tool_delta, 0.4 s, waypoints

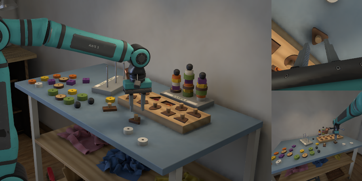R 13 629 1503, 1 100 0, -97 1 -23, 36. Camera 1512, 0 34 94, 100 -1 0

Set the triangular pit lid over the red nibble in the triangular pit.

R499505536500500500500
